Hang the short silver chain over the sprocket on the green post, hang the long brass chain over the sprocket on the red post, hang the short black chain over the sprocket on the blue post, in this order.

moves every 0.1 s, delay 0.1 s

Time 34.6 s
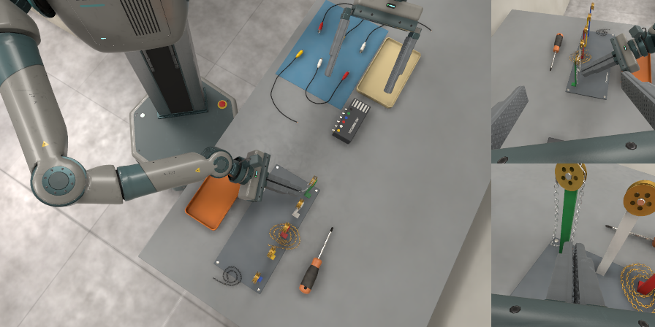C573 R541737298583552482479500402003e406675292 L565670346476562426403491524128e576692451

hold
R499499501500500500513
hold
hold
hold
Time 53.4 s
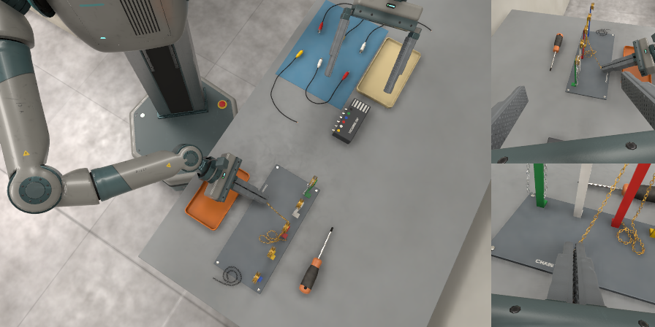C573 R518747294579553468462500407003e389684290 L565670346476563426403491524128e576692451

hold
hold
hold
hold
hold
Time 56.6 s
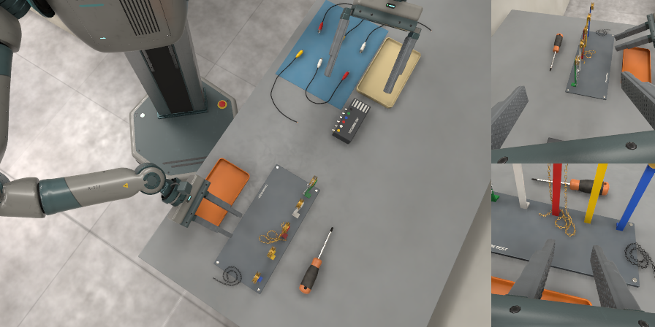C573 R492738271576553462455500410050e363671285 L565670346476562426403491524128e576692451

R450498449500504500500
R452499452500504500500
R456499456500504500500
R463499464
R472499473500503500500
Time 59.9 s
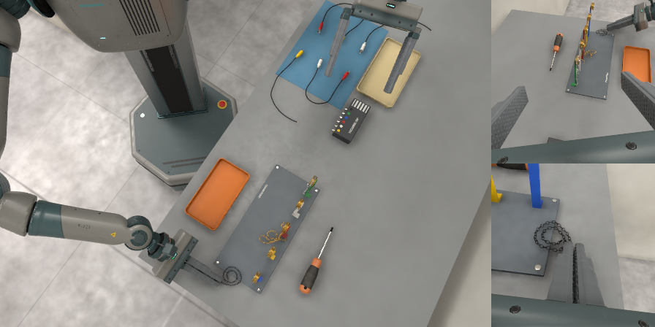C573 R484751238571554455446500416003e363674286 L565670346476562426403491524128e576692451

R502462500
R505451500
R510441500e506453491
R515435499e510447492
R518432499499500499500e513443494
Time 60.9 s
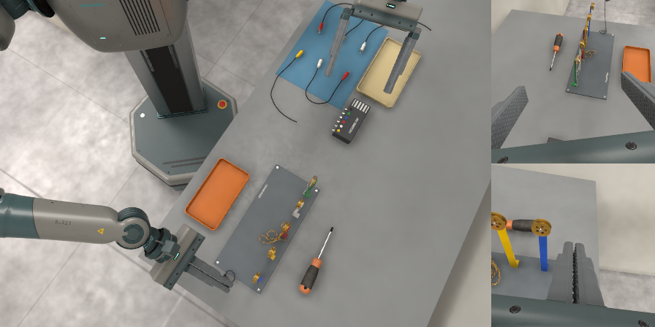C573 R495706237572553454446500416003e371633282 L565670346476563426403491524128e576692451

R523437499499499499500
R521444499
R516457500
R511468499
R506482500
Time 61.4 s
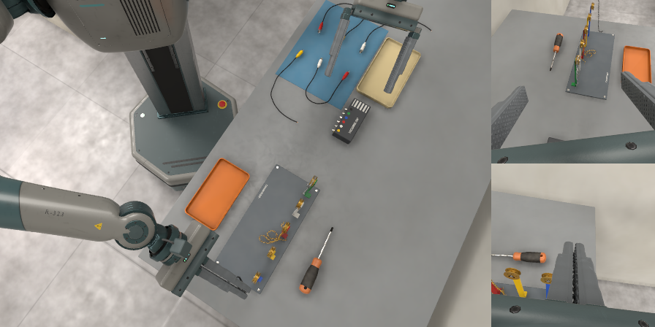C573 R504683236572552455447500415003e380613287 L565670346476562426403491524128e576692451

hold
hold
R499498501
hold
hold
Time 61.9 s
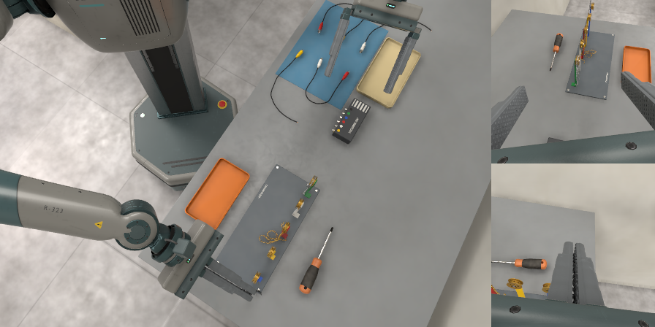C573 R506680235572552455447500415003e381611288 L565670346476563426403491524128e576692451

hold
hold
R498499502
hold
hold
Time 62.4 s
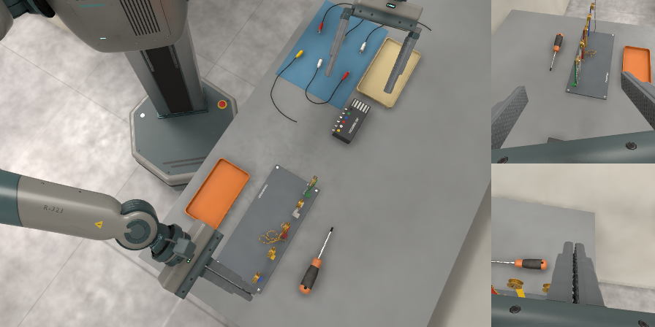C573 R506680236572552455447500415003e381611288 L565670346476562426403491524128e576692451

hold
hold
hold
R499499501
hold
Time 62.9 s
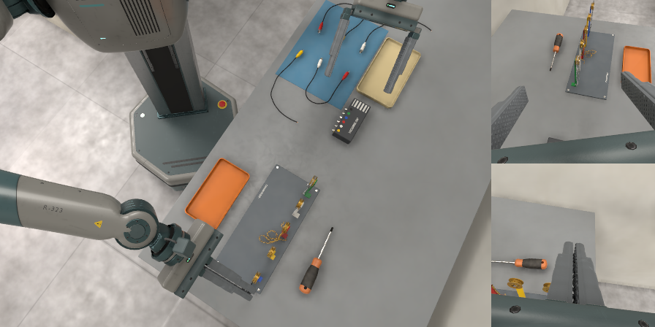C573 R505680236572552455447500415003e381611288 L565670346476562426403491524128e576692451

hold
hold
hold
hold
hold
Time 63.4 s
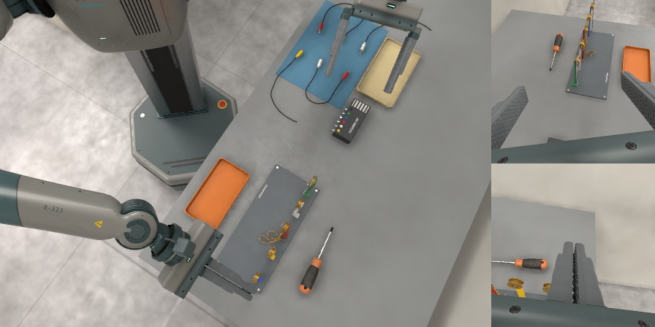C573 R506680236572552455447500415003e381611287 L565670346476562426403491524128e576692451

hold
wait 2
R498508501
R498519501
R498535501
R499546501
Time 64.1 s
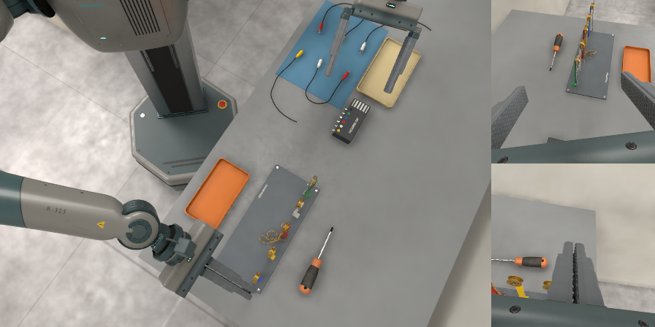C573 R505685236572552455447499415003e381616286 L565670346476562426403491524128e576692451

R499551501
R499549501
R500538504
R502527508
R506515515
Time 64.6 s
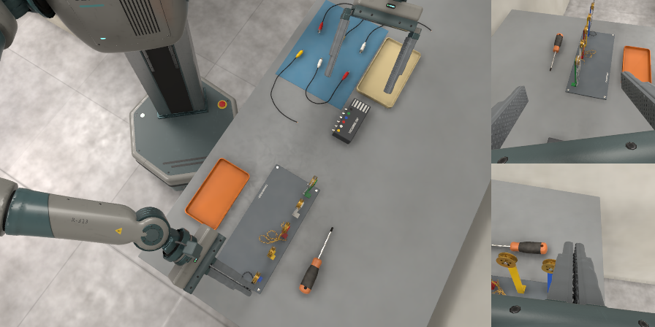C573 R506704236572552455447500415003e380634282 L565670346476563426403491524128e576692451

R510507520
R513502524
R514500525e511508501
R514500524
R512502523
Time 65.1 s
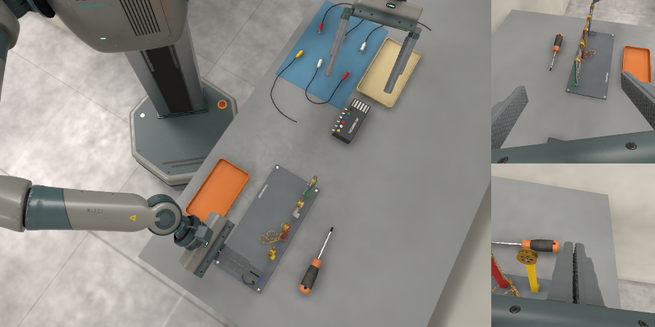C573 R511706244572552455447500415003e383637282 L565670346476562426403491524128e576692451

R508508516
R504516511
R500527507
R498535504
R495543502
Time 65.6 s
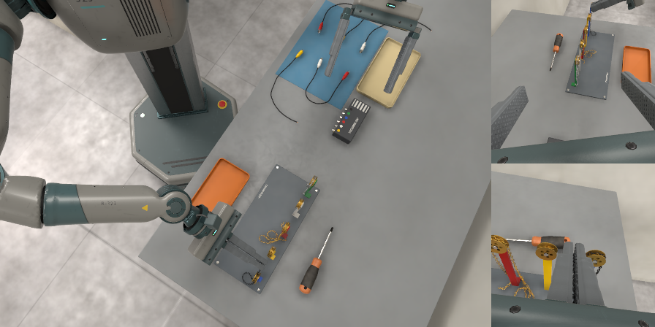C573 R513714250572552455447500415003e386646283 L565670346476562426403491524128e577692451

R494546500
R493548499
R492547499
R493540499
R494530500
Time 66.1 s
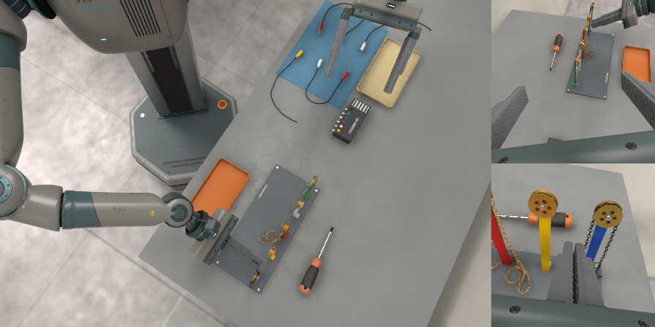C573 R511733249572552455447500415003e385663284 L565670346476563426403491524128e577692451

R496517500
hold
hold
hold
hold
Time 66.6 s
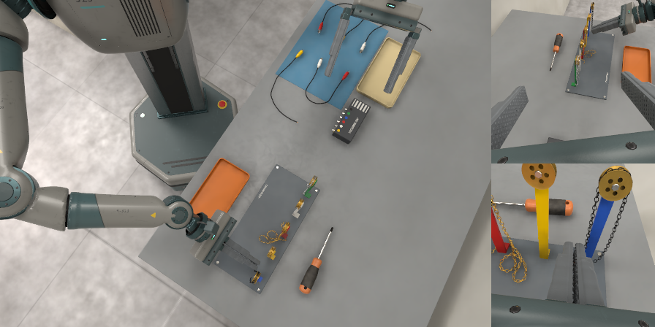C573 R510738249572552455447500415003e384667284 L565670346476562426403491524128e577692451

hold
hold
hold
hold
hold
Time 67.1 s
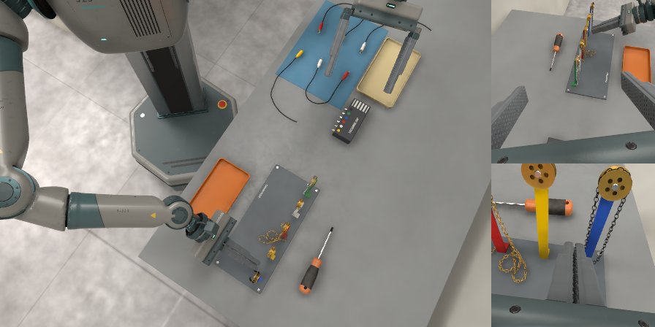C573 R510738249572552455447500415003e384667284 L565670346476562426403491524128e577692451

hold
hold
hold
hold
hold
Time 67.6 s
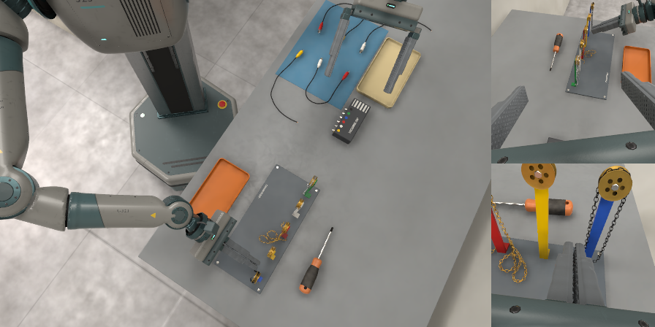C573 R510738249572552455447500415003e384667284 L565670346476562426403491524128e577692451

hold
hold
hold
hold
hold
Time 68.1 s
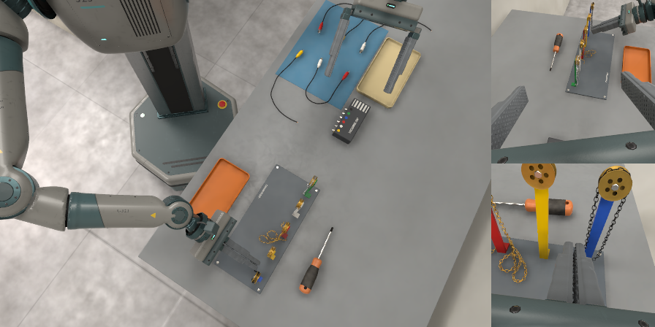C573 R510738249572552455447500415003e384667284 L565670346476562426403491524128e577692451

hold
hold
hold
hold
hold
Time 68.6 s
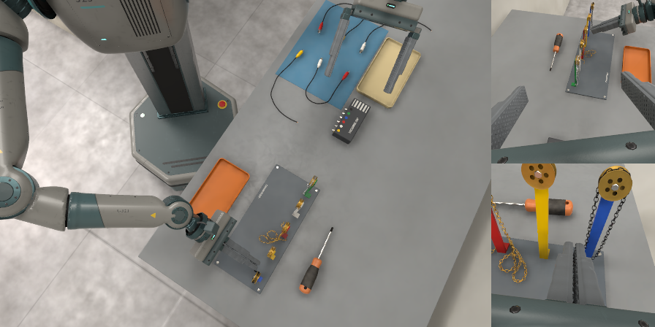C573 R510738249572552455447500415003e384667284 L565670346476562426403491524128e577692451

hold
hold
hold
hold
hold
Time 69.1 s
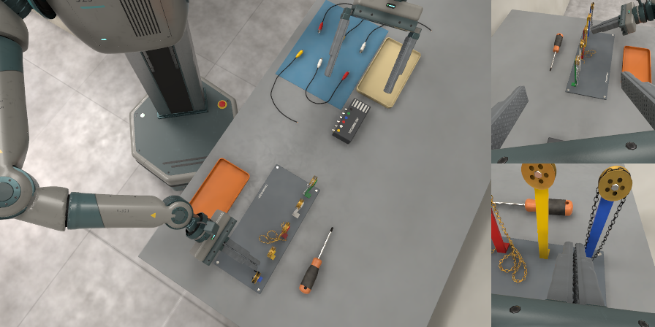C573 R510738249572552455447500415003e384667284 L565670346476562426403491524128e577692451

hold
hold
hold
hold
hold
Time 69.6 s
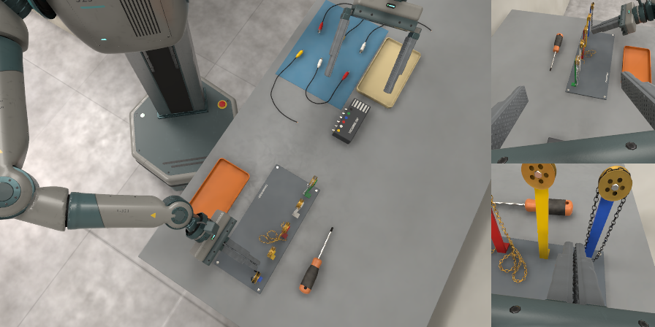C573 R510738249572552455447500415003e384667284 L565670346476562426403491524128e577692451

hold
hold
hold
hold
hold
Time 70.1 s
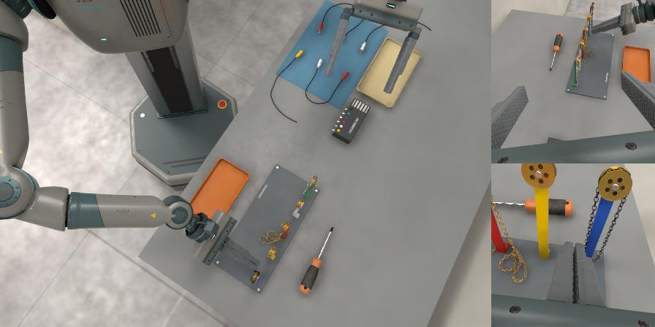C573 R510738249572552455447500415003e384667284 L565670346476562426403491524128e577692451

hold
hold
hold
R499499501500500500513
hold
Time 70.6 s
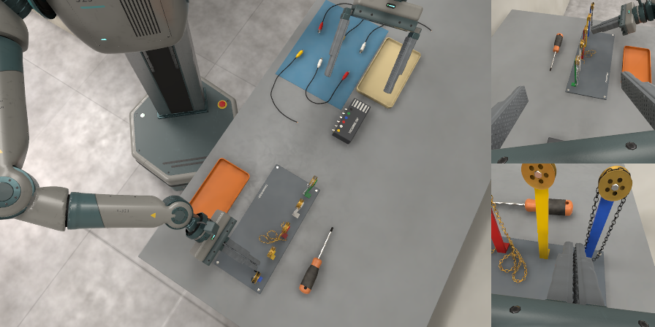C573 R510738249572552455447500415014e384667284 L565670346476562426403491524128e577692451

hold
hold
R496497502
R490495506
R482491511
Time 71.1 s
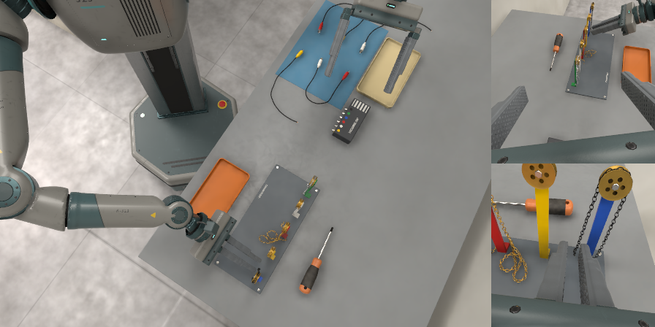C573 R510738249572552455447500415016e384667284 L565670346476562426403491524128e577692451

R473486517
R467479521500500499540
R464471522500500499540
R465466522500500500540
R468464520500500500531
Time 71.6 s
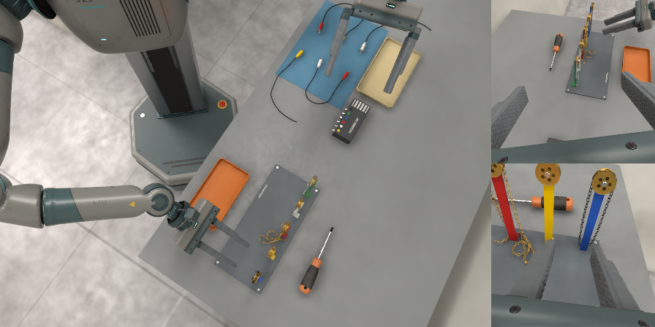C573 R497729257573551454447500415056e370661283 L565670346476562426403491524128e577692451

R473468518
R480475513
R486483509
R492491505
hold
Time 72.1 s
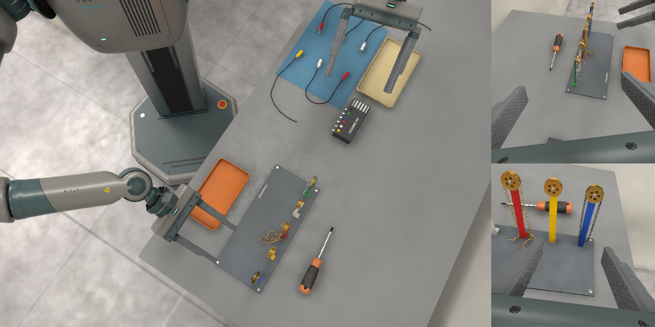C573 R490720262572552454447500415080e363654282 L565670346476562426403491524128e577692451

hold
hold
hold
hold
hold
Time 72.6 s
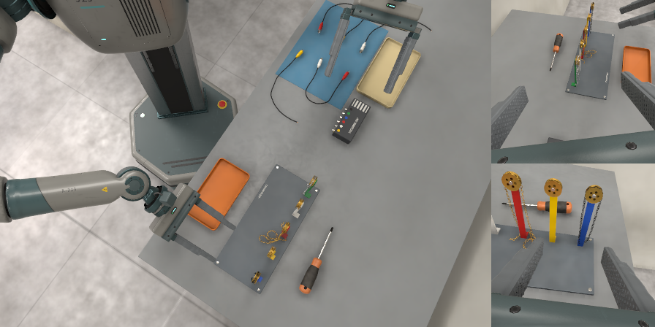C573 R489719262572552454447500415080e362653282 L565670346476562426403491524128e577692451

hold
hold
hold
hold
hold
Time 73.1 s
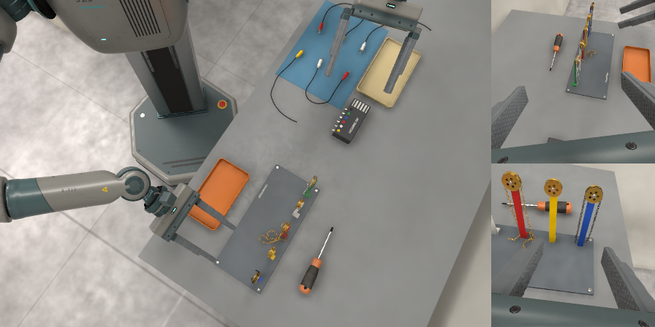C573 R489719262572552454447500415080e362653282 L565670346476563426403491524128e577692451

hold
hold
hold
hold
hold
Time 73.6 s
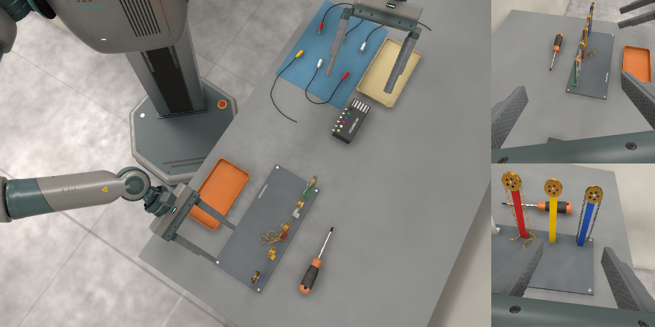C573 R489719262572552454447500415080e362653282 L565670346476562426403491524128e577692451

hold
hold
hold
hold
hold
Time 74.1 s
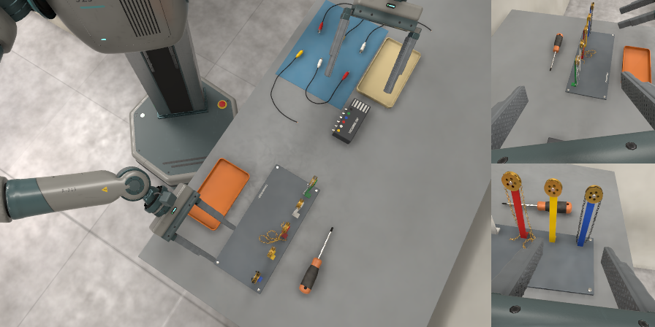C573 R489719262572552454447500415080e362653282 L565670346476562426403491524128e577692451

done
